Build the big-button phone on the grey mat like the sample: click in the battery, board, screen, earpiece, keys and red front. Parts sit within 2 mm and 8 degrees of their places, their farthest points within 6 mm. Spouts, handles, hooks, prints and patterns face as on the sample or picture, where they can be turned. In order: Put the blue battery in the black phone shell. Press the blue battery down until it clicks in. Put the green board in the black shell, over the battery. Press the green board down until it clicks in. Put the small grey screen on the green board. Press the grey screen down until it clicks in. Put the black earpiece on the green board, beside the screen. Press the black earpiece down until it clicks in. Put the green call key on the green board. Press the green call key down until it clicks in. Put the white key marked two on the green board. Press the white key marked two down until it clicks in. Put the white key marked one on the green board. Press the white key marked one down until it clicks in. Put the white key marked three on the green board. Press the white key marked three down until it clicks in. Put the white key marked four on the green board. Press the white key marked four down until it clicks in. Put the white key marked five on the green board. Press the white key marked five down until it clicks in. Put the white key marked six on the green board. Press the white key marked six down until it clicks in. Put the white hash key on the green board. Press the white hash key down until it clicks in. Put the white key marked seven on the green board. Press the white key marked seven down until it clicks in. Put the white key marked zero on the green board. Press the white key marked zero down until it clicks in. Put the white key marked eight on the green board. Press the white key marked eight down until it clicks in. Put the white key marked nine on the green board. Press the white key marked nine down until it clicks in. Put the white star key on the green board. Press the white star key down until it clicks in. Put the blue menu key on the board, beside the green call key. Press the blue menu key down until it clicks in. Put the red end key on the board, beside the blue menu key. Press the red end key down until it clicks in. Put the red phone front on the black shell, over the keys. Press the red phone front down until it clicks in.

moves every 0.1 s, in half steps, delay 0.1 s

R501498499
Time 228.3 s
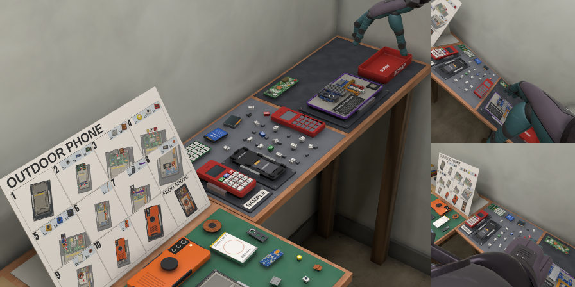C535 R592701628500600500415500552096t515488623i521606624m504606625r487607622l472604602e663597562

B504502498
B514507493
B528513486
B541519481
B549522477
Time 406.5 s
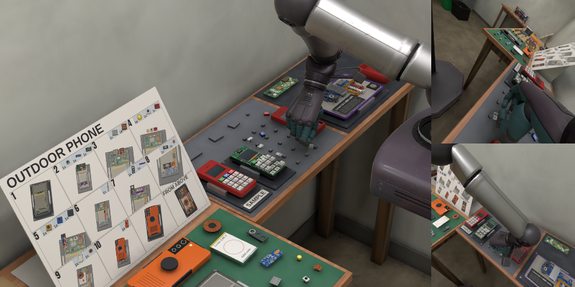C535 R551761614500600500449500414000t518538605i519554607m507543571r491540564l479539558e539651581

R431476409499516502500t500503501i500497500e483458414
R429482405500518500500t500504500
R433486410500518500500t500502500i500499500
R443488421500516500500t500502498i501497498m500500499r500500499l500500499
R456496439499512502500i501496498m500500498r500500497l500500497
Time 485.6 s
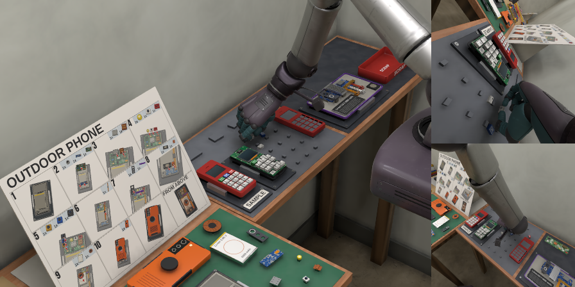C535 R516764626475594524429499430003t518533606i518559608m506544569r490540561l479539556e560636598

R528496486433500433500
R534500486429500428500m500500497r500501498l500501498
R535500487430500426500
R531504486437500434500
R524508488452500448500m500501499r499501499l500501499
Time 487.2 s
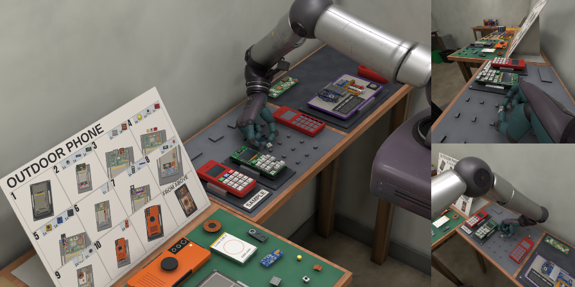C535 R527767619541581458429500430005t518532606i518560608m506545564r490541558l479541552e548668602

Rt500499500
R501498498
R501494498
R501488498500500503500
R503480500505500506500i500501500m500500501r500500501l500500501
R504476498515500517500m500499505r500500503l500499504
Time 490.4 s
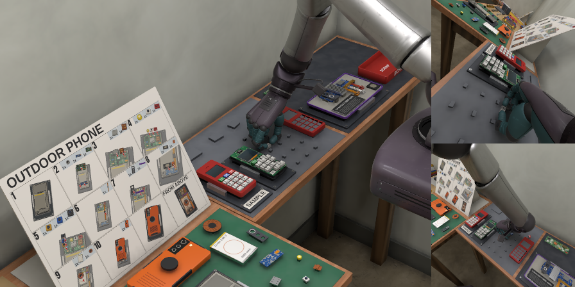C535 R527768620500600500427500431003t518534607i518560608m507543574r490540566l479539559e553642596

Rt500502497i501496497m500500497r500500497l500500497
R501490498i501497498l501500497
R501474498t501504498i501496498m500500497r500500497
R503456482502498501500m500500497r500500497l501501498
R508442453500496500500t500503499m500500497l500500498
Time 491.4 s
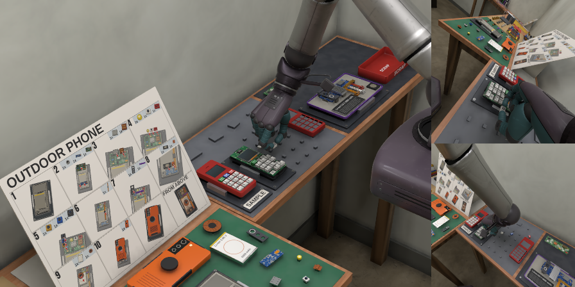C535 R530755599500600501433500426003t518533606i519559608m507543566r490541558l479540553e557625583

R508510453
R505522476
R503528490497498500500
R502522497
R503512500
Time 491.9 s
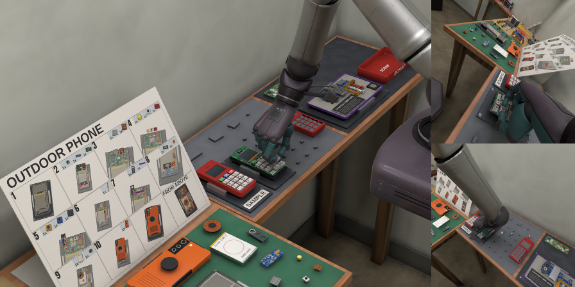C535 R530759593500600500435500424003t518533606i519559608m507544564r490542558l478541552e555627583

R503504500
hold
hold
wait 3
R503498500500502500500
R504500501500504500500
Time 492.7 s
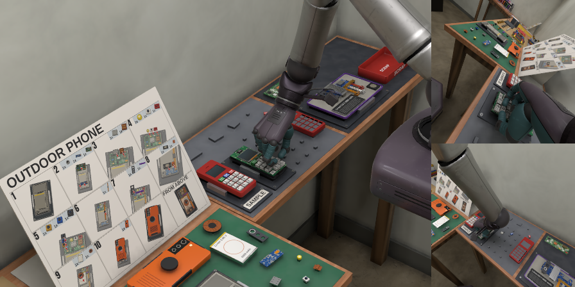C535 R531760593500600500435500424003t518533606i519559608m507544564r490542558l478541552e555627584

hold
hold
hold
R503498500t500503499i500497499
Rt500501500i500499500
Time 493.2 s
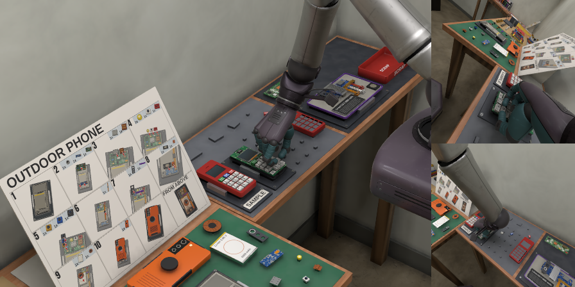C535 R531760593500600500434500425003t517533606i518559608m507544564r490542558l478541552e555627584

Rt500499500i500501500
Rt500497501i500503500
Rt500497500
Rt500498500i499503500m500499504r500499502l500500502
Rm500500506r500497503l500500503
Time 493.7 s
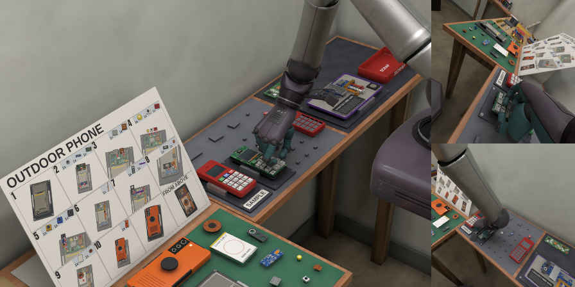C535 R531760593500600500434500425007t517531607i518562608m507544565r490541558l478541553e555627584

Rm500499507r500499506l500499503
Rm500500506
Rl500500502
Rr500500502l500500502
Rr500500502
R502498501m500500501l500500502
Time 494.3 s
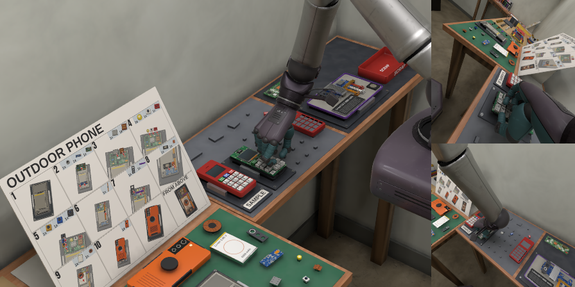C535 R531760593500600500434500425008t517531607i518563608m507543573r490540565l478540557e555627584

R502486501498500503500l501499502
R503472502492500507500
R504464508482500517500
R504466511473500525500
R505474514472500526500
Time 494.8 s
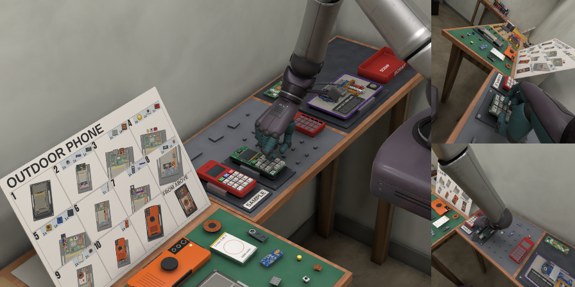C535 R531755594494600493434491425008t517530607i518563608m507543574r490540566l479539559e557626585

R504482511477502520500
R502488504
R502494501494500505500
hold
hold
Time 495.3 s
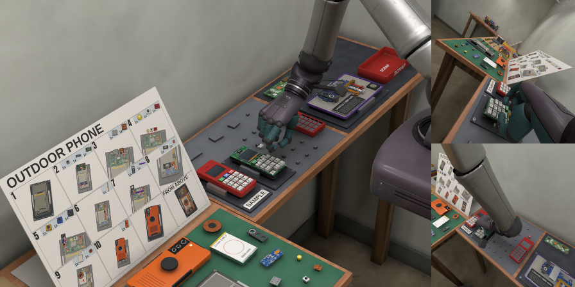C535 R531752595483597481436474428008t517530607i518563608m507543574r490540566l479539559e562629593

hold
hold
hold
R501500496
hold
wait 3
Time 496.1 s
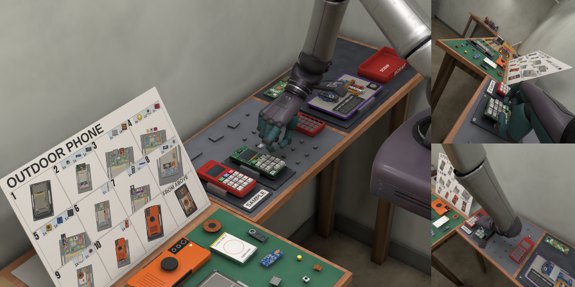C535 R530752594483597481436474428008t517530607i518563608m507543574r490540566l479539559e562629593

Rt504502501i500503501m499500501
Rt524514502i498520509m499501514r500499505l500500501
R503500500t542531495i501552507m497530546r498509535l500499513
Rt543547482i506565495m497582544r494551554l492521540
Rt523554470i507557480m499601515r493595532l481564538
Rt499545470i509530481m501577486r495589501l480581511
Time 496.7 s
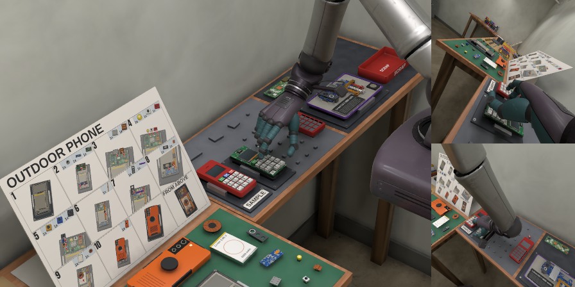C535 R531752594483597481436474428028t565566599i520623613m503595627r486566615l477546589e562629593

Rt488528480i505512489r498556478l488558490
Rt493510492i502500501m500507494l498521488
Rt496494505i494477519m499478513r500498501
Rt494478513i491445530m499431515r502456519l502483509
Rt483464513i492419523m501404481r505412503l511442507
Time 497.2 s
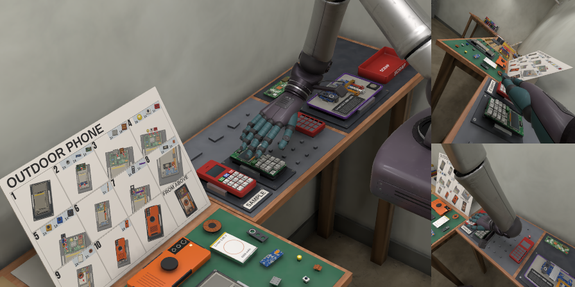C535 R531752594483597481436474428010t556594582i520619618m503620623r483629611l460613594e562629593

Rt471456502i497430507m503423454r506412464l516425478
Rt472464495i501456497m502465454r505446447l513445460
Rt481478493i501485497m501493478l508480463
Rt492490498i500498499m500499493l504498484
Rt493497496l501500495
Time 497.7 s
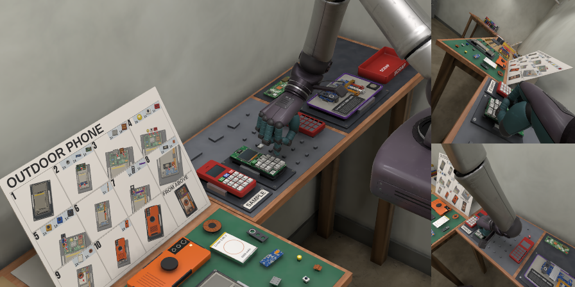C535 R531752595483597481436474428000t525546584i517550625m506544576r490541567l477539562e562629593

R501504498t496498498
R501514498i500501500r500500499l500500499
R501522498t499500498
R501524498i500502501
R501522498t500501498
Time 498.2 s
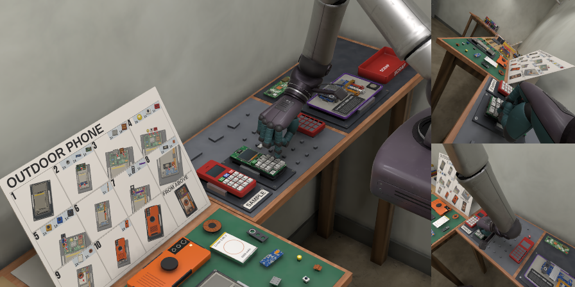C535 R530755594483597480436474428000t521543582i518546624m506543575r490541566l477539560e561631594

R501522498
R503524500
hold
Ri499502501
hold
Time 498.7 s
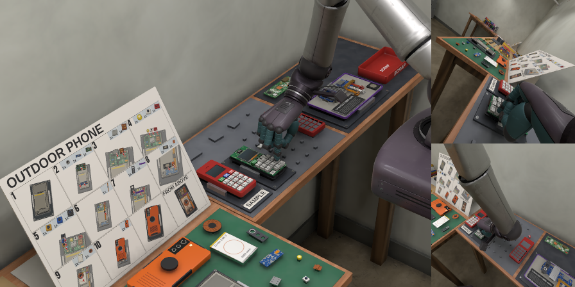C535 R530756594482596480436473428000t521544580i518547624m506543575r490540566l478539560e560633596

hold
R501528498
R501530498
hold
hold
R501534498
R501536498
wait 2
R501538498
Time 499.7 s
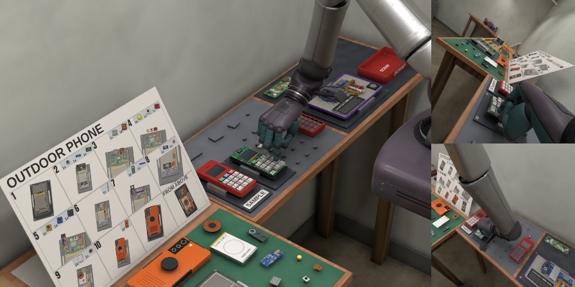C535 R530756594482596479436472428000t521544580i517547624m506543575r490540566l478539560e560633596

R501540498
Ri499503501
hold
R501540498i499504501
R501540498
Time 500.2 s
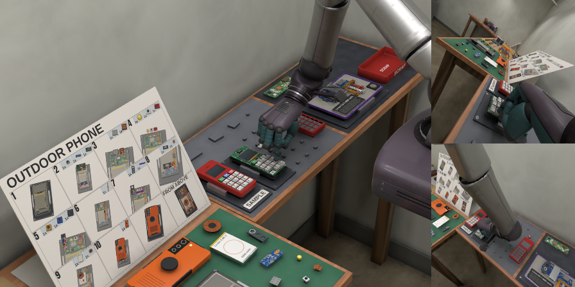C535 R530756594482596479436472428000t521544580i517546624m506543575r490540566l478539560e560633596

Ri499505501
R501536498
R501518498
R501498498
R501490498i499505502
R501484498505500496500
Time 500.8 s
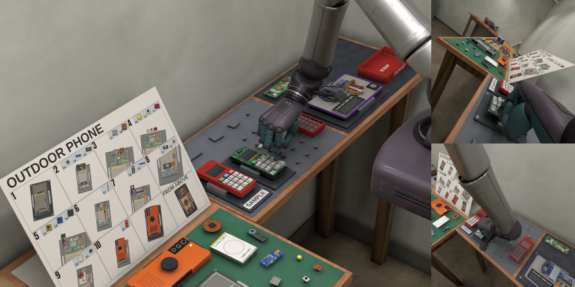C535 R530756595483596480436474428000t521544580i517548624m506543575r490540566l478539560e561632595

R502480497523500480500i499503501
R504480498540500465500i500498499
R501484498536500470500
R502490501521500483500
Ri500498500
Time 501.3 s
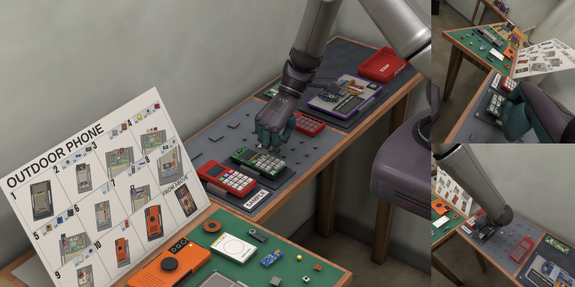C535 R531753595499600499433499425000t521544580i517548624m506543575r490540566l478539560e558623581

Ri500498499
Ri500498500
Ri500501500
Rt500500508i499510503
Rt497492529i497528505
Rt495468542i497546502l501500500
